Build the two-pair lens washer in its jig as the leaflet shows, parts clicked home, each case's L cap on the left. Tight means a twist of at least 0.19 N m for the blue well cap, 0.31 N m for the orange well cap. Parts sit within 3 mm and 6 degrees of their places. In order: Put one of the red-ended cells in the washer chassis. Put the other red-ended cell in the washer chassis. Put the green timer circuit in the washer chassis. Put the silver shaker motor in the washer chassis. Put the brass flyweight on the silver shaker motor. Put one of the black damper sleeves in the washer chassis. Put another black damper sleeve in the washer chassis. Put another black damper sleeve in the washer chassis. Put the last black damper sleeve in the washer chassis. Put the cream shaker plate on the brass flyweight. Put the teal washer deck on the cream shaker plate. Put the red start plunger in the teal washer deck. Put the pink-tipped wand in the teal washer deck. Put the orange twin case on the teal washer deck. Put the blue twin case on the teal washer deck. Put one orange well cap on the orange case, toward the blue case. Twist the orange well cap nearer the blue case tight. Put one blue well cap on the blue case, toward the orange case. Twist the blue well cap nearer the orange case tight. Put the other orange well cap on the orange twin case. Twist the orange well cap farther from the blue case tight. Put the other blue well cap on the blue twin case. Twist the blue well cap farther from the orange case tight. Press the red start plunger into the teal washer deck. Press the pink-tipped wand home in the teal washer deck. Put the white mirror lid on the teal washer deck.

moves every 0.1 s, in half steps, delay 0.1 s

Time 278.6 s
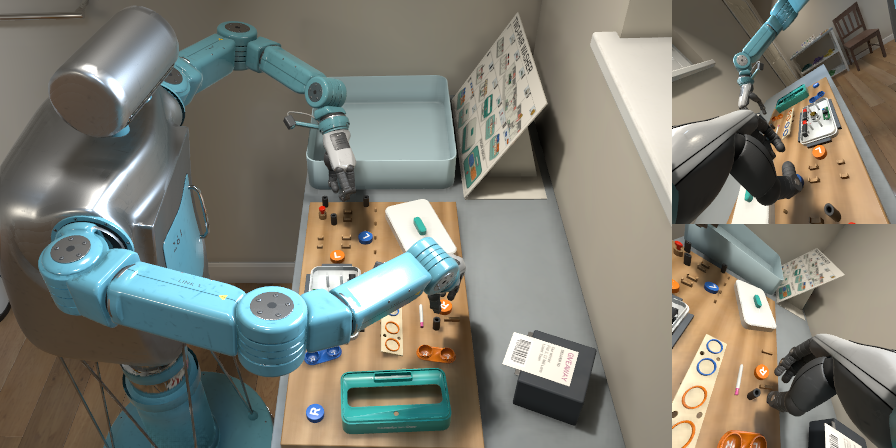C543 R540737453499600501554500584024t515527624i524567625m507566625e473676389 L493732522498597475462523590010t518471606i518436608m507456574e435686605

hold
hold
R496524501499502498500
R491548501
R494558502
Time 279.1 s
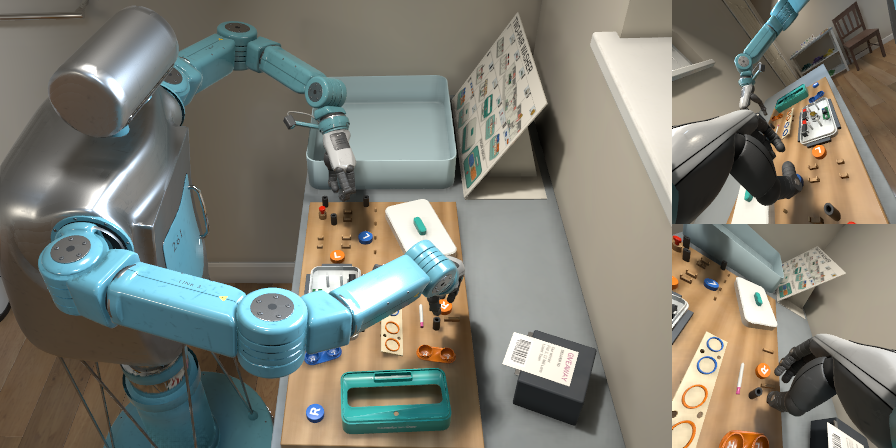C543 R539742453500600500554500584024t515527624i524567625m507566625e473678389 L493732522498597475462522590010t518471606i518436608m507456574e436686605

R497554502
R498542501
R500528500
R500512500
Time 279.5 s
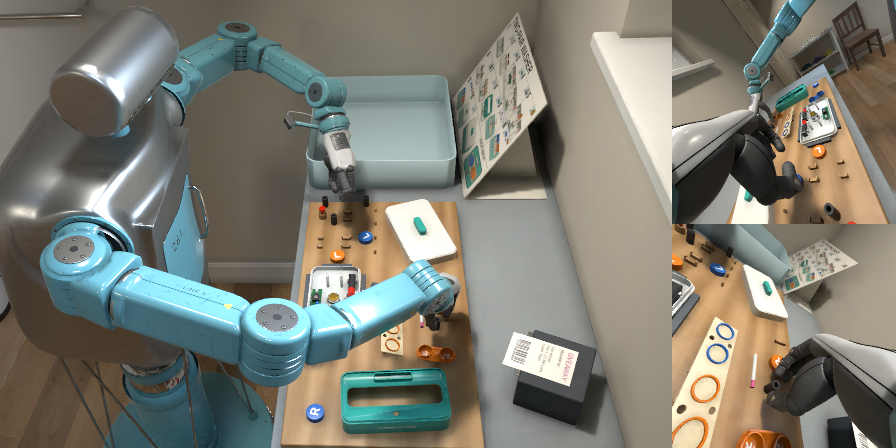C543 R539752454500600500554500584024t515527624i524567625m507566625e473684390 L493732522498597475462522590010t518471606i518436608m507456574e436686605

hold
hold
Rt500503500i500498500m500497500
Rt500505500i500496500m500495500
Rm500495500
